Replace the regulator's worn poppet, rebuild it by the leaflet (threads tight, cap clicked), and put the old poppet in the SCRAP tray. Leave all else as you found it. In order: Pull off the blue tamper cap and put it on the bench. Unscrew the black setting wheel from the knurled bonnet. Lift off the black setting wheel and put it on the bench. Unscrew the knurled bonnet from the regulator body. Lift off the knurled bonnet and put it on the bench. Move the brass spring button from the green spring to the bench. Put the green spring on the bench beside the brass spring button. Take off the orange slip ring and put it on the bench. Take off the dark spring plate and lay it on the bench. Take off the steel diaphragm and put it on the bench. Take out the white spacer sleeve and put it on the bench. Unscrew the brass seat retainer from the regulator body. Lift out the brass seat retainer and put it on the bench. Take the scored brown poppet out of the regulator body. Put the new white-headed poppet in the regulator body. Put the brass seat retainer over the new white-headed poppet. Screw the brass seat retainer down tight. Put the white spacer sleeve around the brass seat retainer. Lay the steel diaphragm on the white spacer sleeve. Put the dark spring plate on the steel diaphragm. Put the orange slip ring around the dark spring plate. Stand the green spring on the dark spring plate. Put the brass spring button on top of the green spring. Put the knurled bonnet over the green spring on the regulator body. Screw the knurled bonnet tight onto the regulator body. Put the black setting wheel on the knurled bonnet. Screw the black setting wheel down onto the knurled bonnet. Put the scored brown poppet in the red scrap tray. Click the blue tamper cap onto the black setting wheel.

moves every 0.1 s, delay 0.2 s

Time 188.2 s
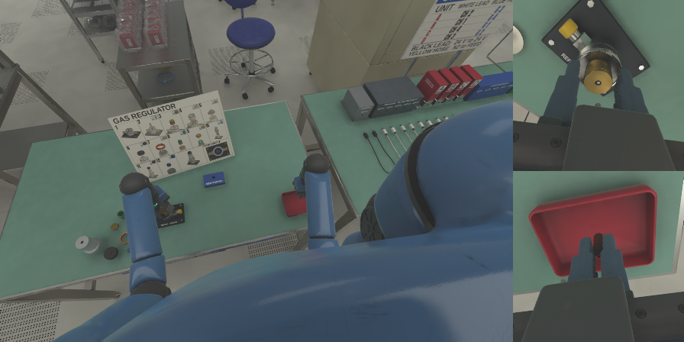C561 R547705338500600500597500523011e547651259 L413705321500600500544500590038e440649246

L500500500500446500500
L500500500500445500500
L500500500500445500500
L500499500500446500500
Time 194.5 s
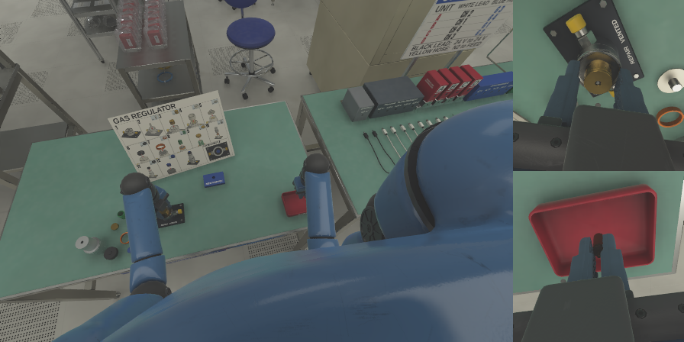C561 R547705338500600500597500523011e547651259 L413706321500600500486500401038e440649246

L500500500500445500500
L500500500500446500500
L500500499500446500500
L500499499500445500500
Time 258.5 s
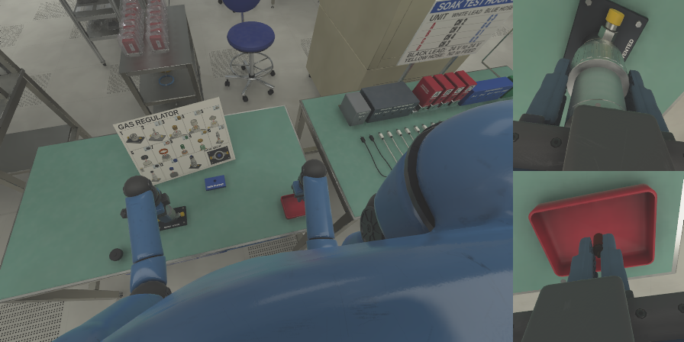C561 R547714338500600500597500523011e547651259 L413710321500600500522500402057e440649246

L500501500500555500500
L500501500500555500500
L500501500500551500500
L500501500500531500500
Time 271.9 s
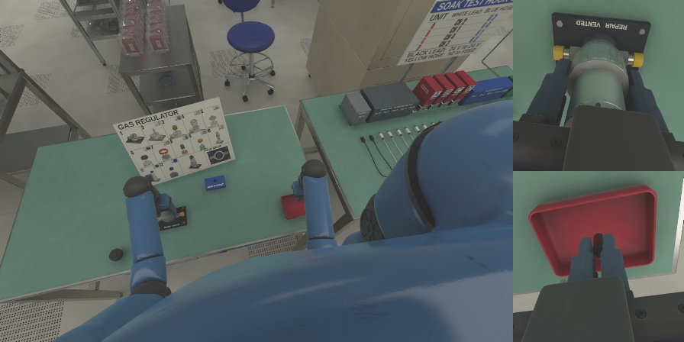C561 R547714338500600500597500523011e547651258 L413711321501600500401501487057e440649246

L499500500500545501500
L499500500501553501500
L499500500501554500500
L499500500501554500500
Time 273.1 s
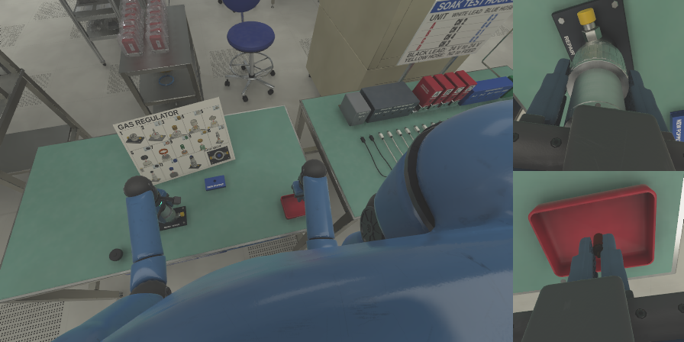C561 R547714338500600500597501523011e546651258 L412711321500600499543501590057e440649246

L499500499501555499500
L499500499501555499500
L499500499501554499500
L499500499500554499500
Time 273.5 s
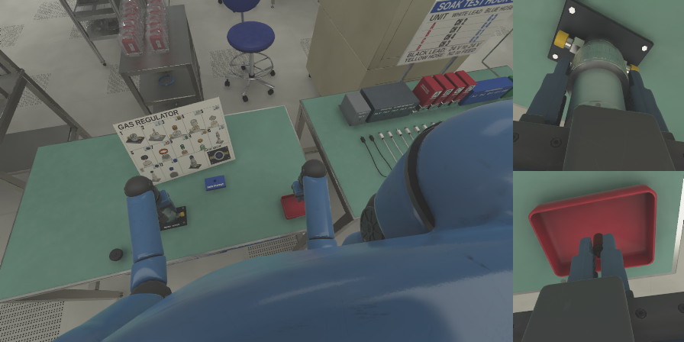C561 R547714338499600500597501523011e546651258 L412711321500600500598501519057e439649246

L499500499500555499500
L499500499500555499500
L499500499500554499500
L499500499500554500500
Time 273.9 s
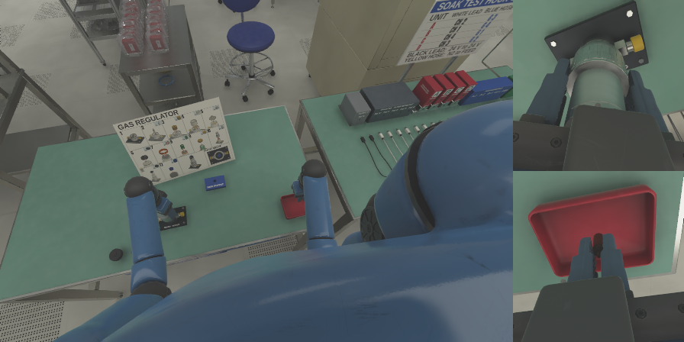C561 R547714338500600500597501523011e546651258 L413711321500600500580500440057e440649246

L499500499500555500500
L499500499500554500500
L499500499500554500500
L499500500500555500500
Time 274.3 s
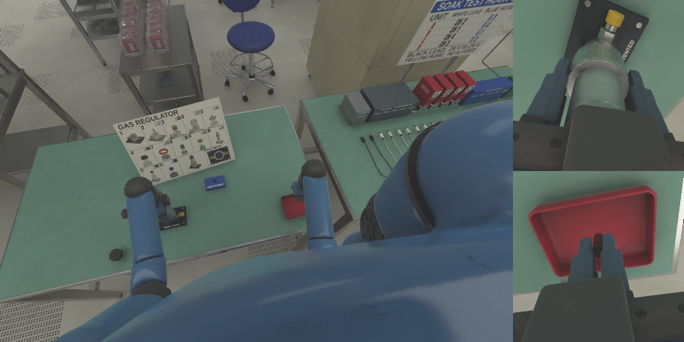C561 R547714338500600500597501523011e546651258 L413711321500600501520500402057e440649245

L499500500500555500500
L499500500500554500500
L499500500500549500500
L499500500500529500500
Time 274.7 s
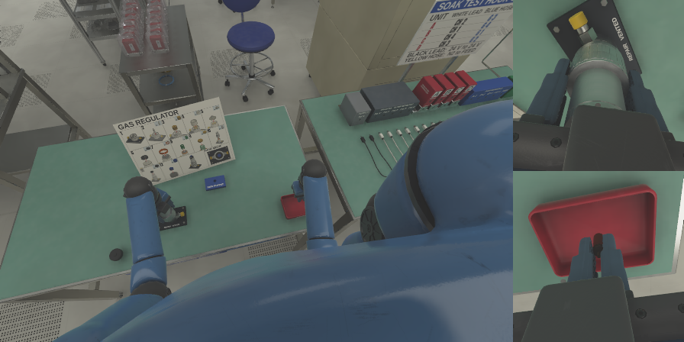C561 R547714338500600500597501523011e546651259 L413711321500600500440500420057e440649246

hold
L499500500500501500500
hold
L499500500500500500511
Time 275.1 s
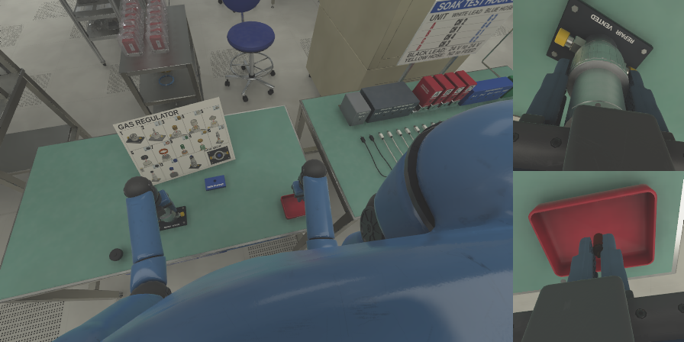C561 R547714338500600500597500523011e546651258 L413711321501600500416500446057e440649246

hold
hold
hold
hold
hold
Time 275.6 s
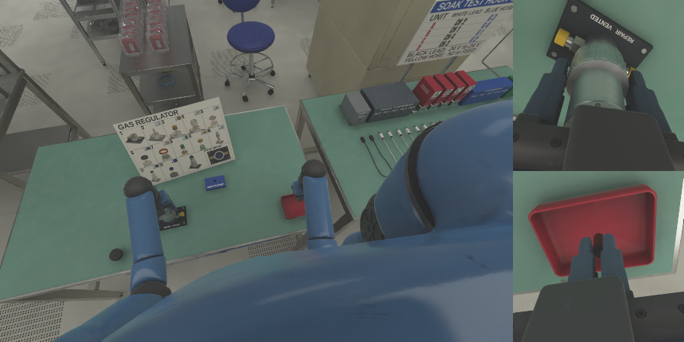C561 R547714338500600500597500523011e547651258 L413711321500600500416500446068e440649246

L500500500500494500500
L500500500500474500500
L500499500500455500500
L500499499500447500500
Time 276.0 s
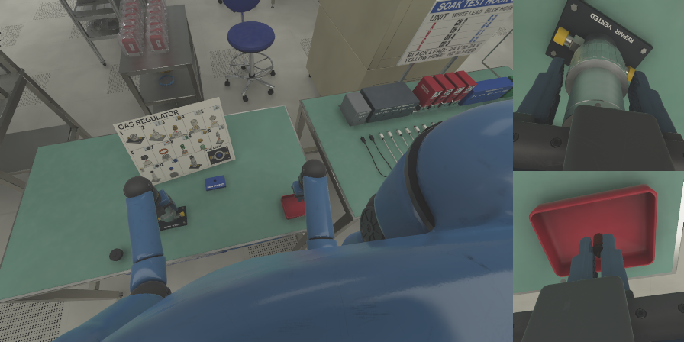C561 R547714338500600500597500523011e547651258 L412711321501600500421500439068e440649246

L500500499500446500500
L500500500500446500500
L500500500499445500500
L500500500499445500500
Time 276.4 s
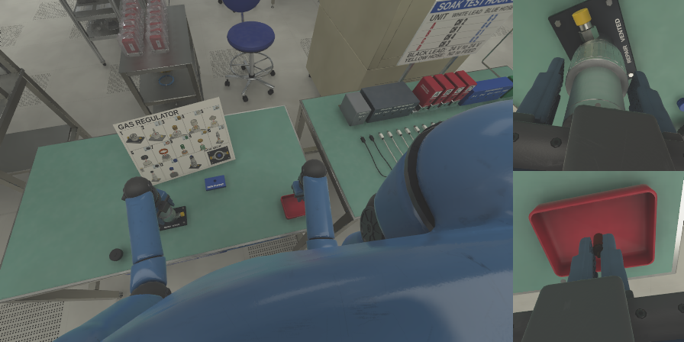C561 R547714338500600500597500523011e547651258 L413711321500600501499501400068e440649246

L501500500500446500500
L501499500500446500500
L500499500500446500500
L500500500500446500500
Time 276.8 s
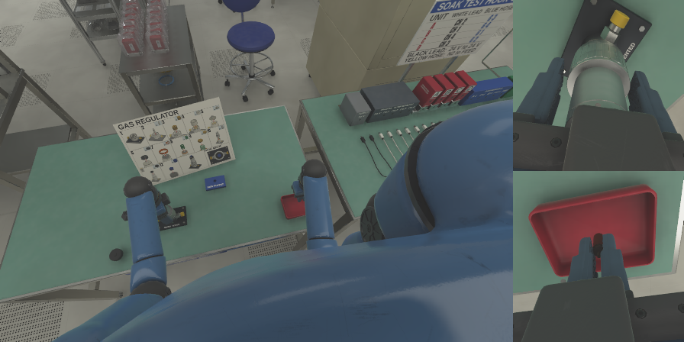C561 R547714338500600500597500523011e547651258 L413711321500600500566500425068e440649246

L500500500500445500500
L500500500500445500500
L500499500500446500500
L500499500500446500500
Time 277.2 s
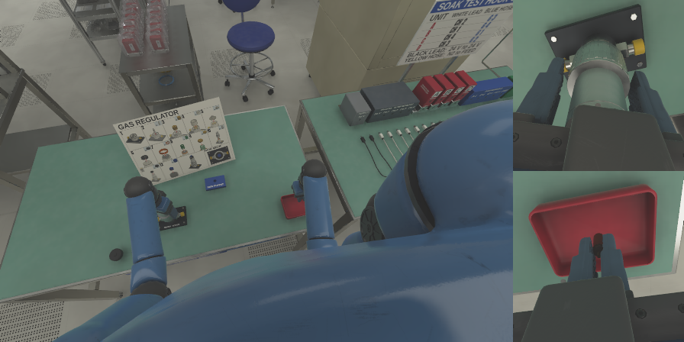C561 R547714338500600500597500523011e547651258 L413711321500600500600500499068e440649246

L500500500500446500500
L500500500500446500500
L500500500500445500500
L500500499500445500500
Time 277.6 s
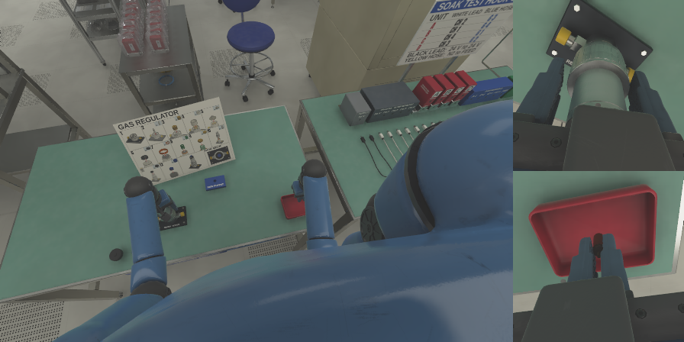C561 R547714338500600500597500523011e547651258 L413711321500600500568500573068e440649246

L500499499500446500500
L500499500500446500500
L500500500501446500500
L500500500501446500500
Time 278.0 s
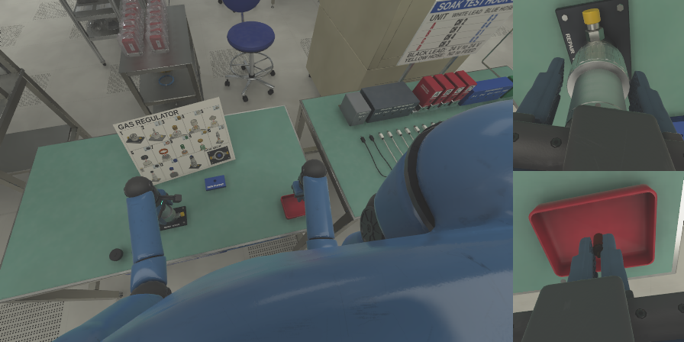C561 R547714338500600500597500523011e547651258 L413711321500600500492500600068e440649246

L500500500500445500500
L500499500500445500500
L500500500500446500500
L500500500500446500500
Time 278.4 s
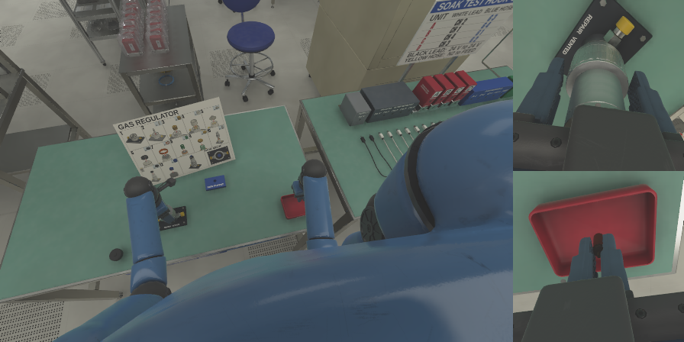C561 R547714338500600500597500523011e547651259 L413711321500600500420500560068e440649246

L500499500500451500500
L500499500500471500500
L500500500500491500500
hold
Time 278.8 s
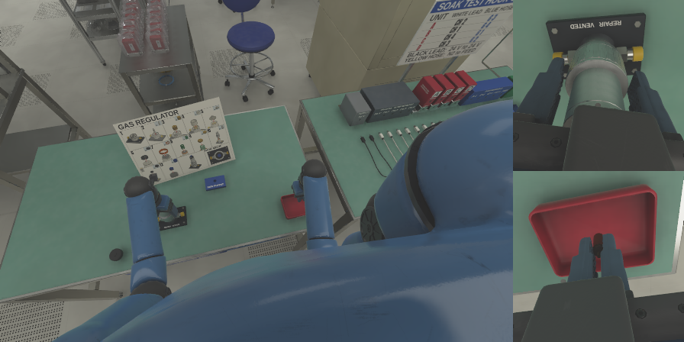C561 R547714338500600500597500523011e547651258 L413711321500600500400500490068e440649246

L500500499500500500460
L500500499500500500460
L500500500500500500460
L500499500500500500460
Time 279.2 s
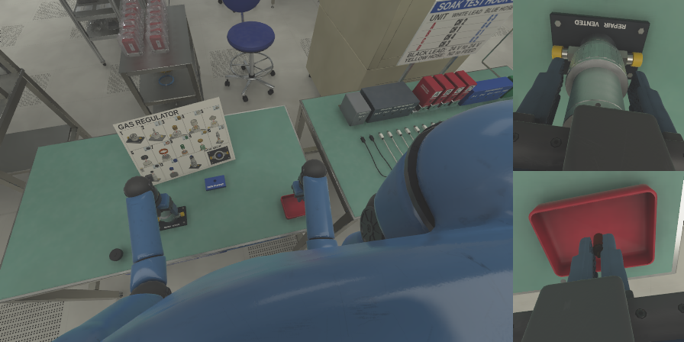C561 R547714338500600500597500523011e547651258 L413711321500600500401500487066e440649246

L499499500500500500490
L499499500500500500490
L499499500500505500490
L499499500500524500500
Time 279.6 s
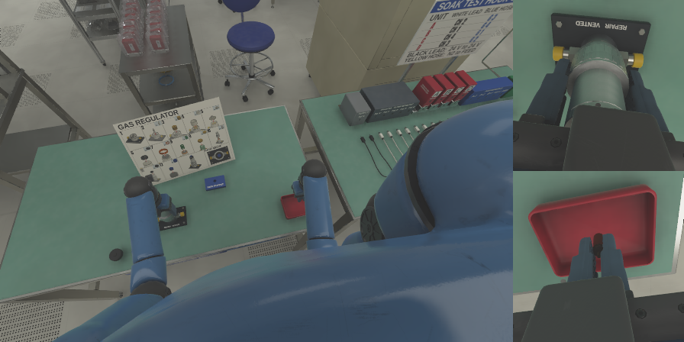C561 R547714338500600500597500523011e547651258 L413711321500600500401500487058e440649246

L499500500500543500500
L499500500500550500500
L499500500500551500500
L499500500501552500500
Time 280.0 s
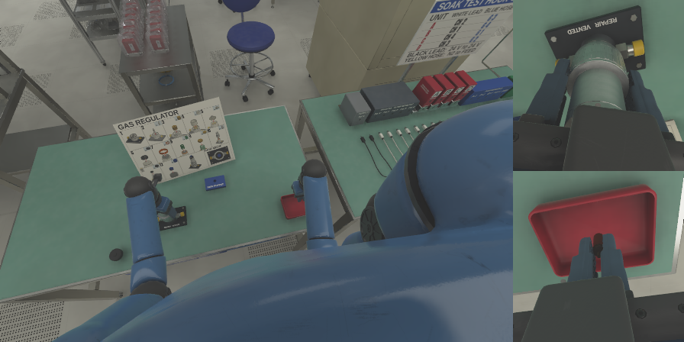C561 R547714338500600500597500523011e546651258 L413711321500600500408500539057e440649246

L499500500501552500500
L499500500500551500500
L499500500500552500500
L500500500500552500500
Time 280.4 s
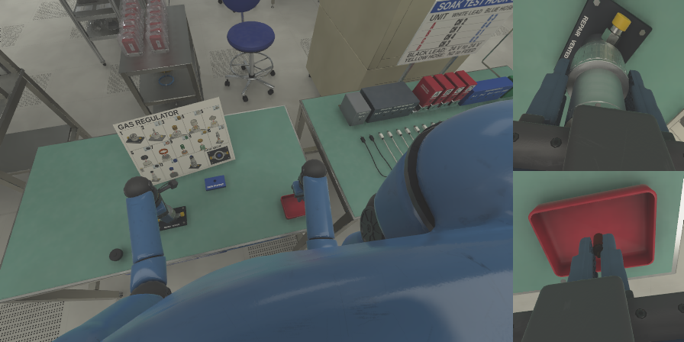C561 R547714338500600500597501523011e546651258 L413711321500600500472500596057e440649246

L500500500500551500500
L500500500500551500500
L499500499500551500500
L499500499500551500500
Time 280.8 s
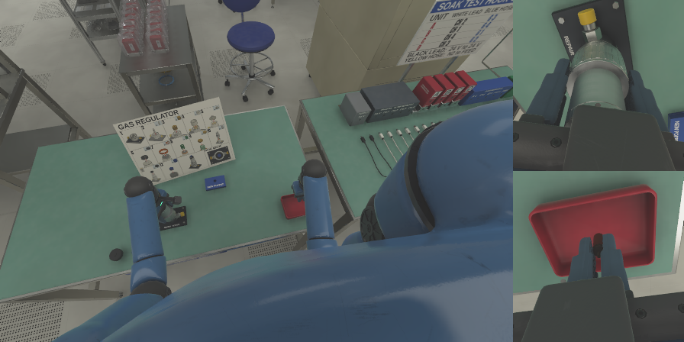C561 R547714338500600500597500523011e547651258 L413711321500600500539500592057e440649246

L499500499500551500500
L500500499500551500500
L499500499500551500500
L499500499500552500500
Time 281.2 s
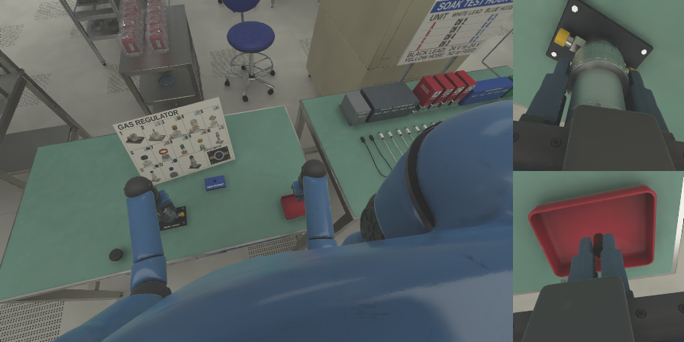C561 R547714338500600500597501523011e546651258 L413711321500600500593500538057e440649246

L499500499500551500500
L499500499500551500500
L499500499500547500500
L499500499500530500500
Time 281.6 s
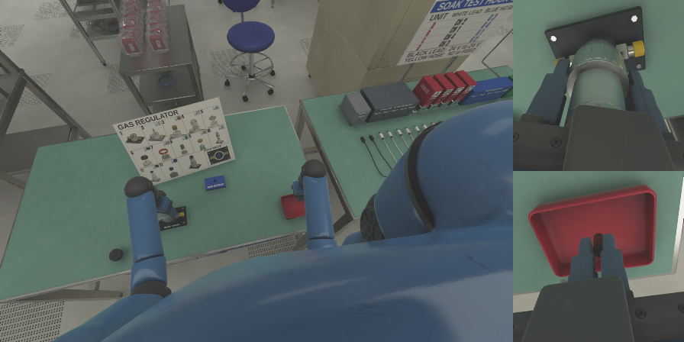C561 R547714338500600500597501523011e546651258 L413711321500600500593500463057e440649246

L499500500500512500500
hold
hold
L500500500500511500500
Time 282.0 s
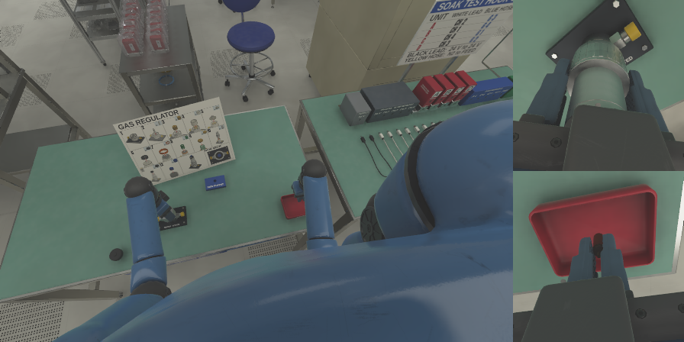C561 R547714338500600500597500523011e547651259 L413711321500600500581500441057e440649246

L500500500500519500500
L500500500500516500500
hold
hold
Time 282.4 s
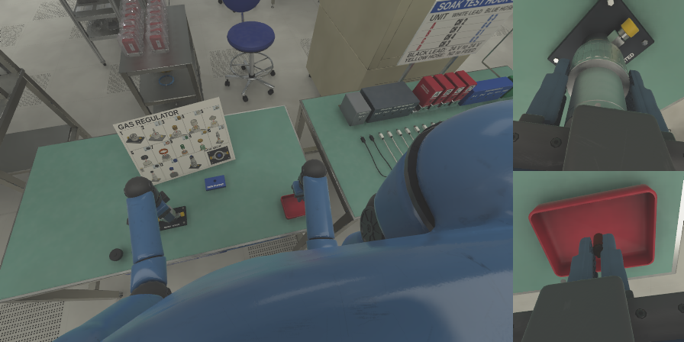C561 R547714338500600500597500523011e547651258 L413711321500600500571500430058e440649246

hold
hold
hold
L501500501
hold
hold
L500500500500500500500
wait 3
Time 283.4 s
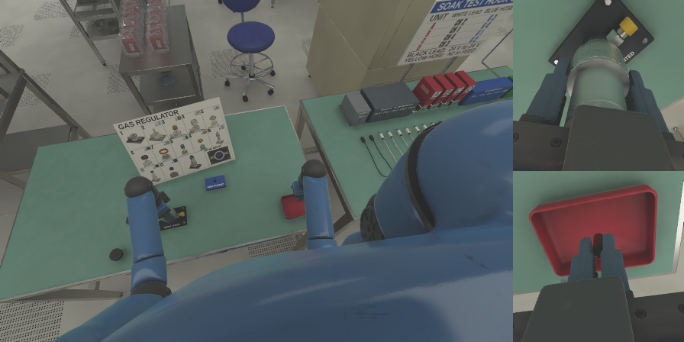C561 R547714338500600500597500523011e547651258 L413711321500600500571500429058e440649246

hold
hold
hold
hold
L500500500500500500511
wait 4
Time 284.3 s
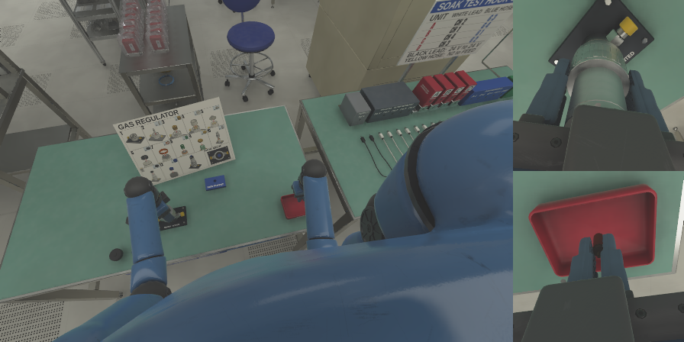C561 R547714338500600500597500523011e547651259 L413711321500600500571500429064e440649246

hold
L500498500
L501491500500499500500
L501481501500495500500
L501469500500490500500
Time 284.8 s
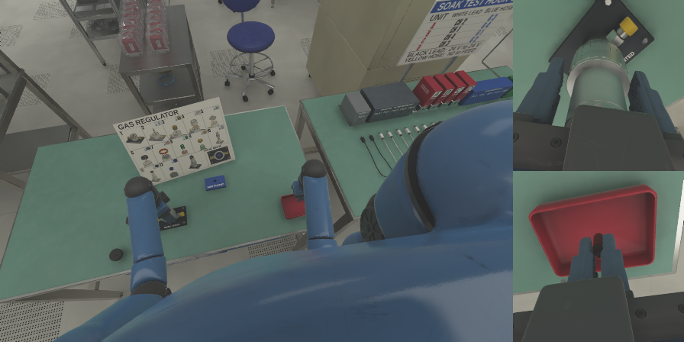C561 R547714338500600500597500523011e547651258 L413711321500600500571500429069e440649246

L500461500500487500500
L500462500500486500500
L497468498500486499488
L489481491500486499500
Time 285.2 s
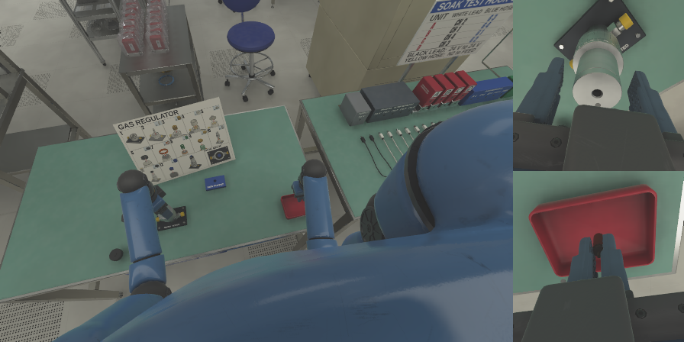C561 R547714338500600500597500523011e547651258 L413697321500600500581501441069e440649247

L480494483499486500500
L472505476499486500500
L467512472500486500500
L465518470500485500500
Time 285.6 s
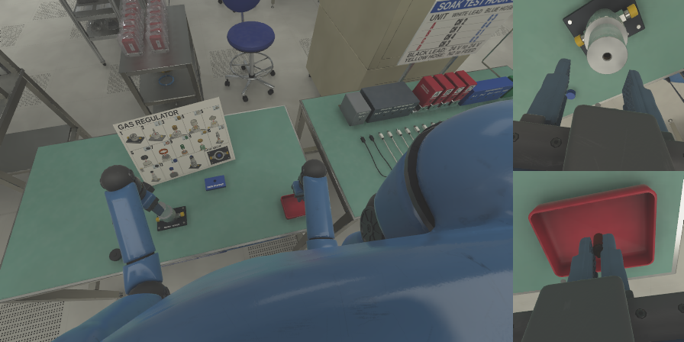C561 R547714338500600500597501523011e547651258 L407690316500600500592500460057e438649244

L465522470500485500500
L466523471500486501500
L466523471499486501500
L465523471499485500500
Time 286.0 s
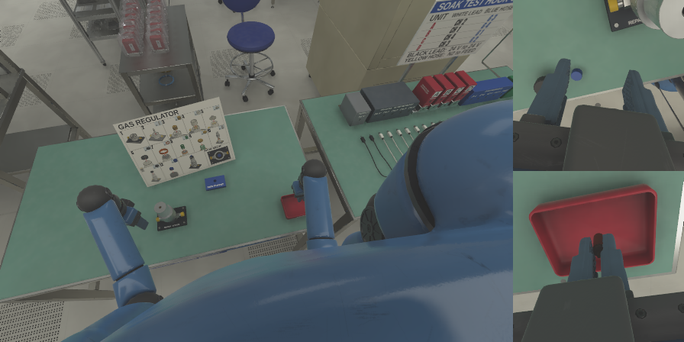C561 R547714338500600500597501523011e547651259 L391698303501600500598499482057e437650238

L465523471500485500500
L467523472500486501500
L471522476500486501500
L481518484500487501500
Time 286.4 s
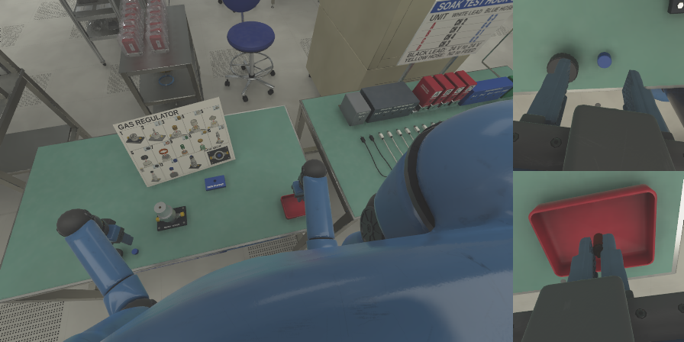C561 R547714338500600500597501523011e547651258 L374710288501600500600499507057e434650236

L490513492500489501500
hold
L500501500
hold
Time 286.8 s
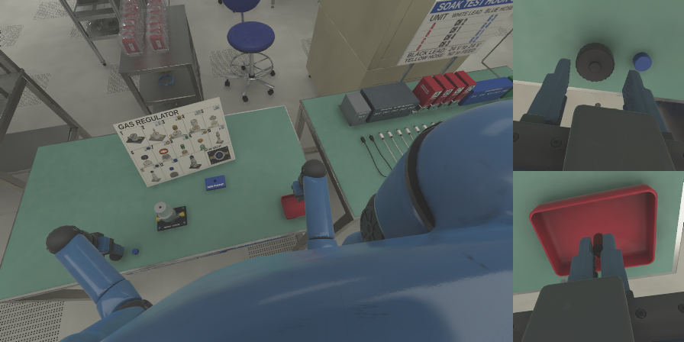C561 R547714338500600500597500523011e547651259 L369716284501600501598499522057e433650236

L500500500
L499502500
L499510499
L500517499499499500500
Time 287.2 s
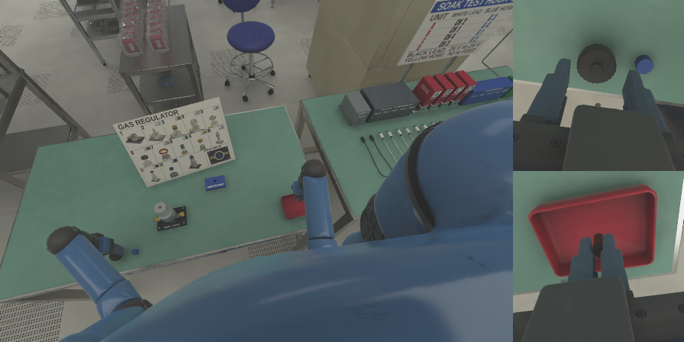C561 R547714338500600500597500523011e547651259 L369717284500600500598500522057e432650236

L500518500
L500514501
L500507500
hold
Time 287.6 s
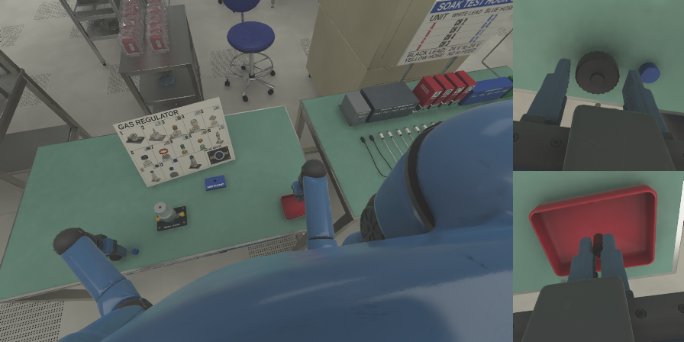C561 R547714338500600500597500523011e547651258 L369723284500600499597500523057e431649237

hold
L500500499501500500460
L500500500500500500460
L500500500500500500460
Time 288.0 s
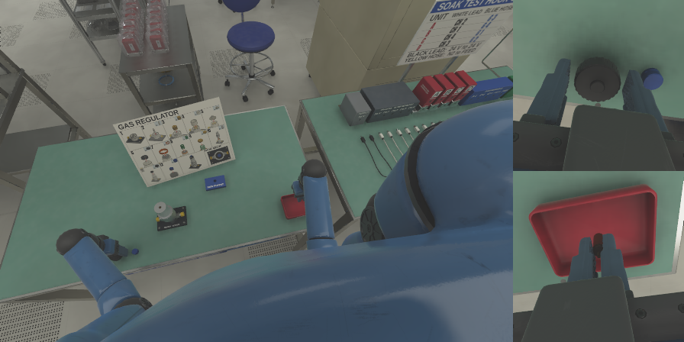C561 R547714338500600500597500523011e547651259 L369724284500600500597500523057e431649237

hold
L500499500500500500460
L500499500500500500490
L501499501500499500490
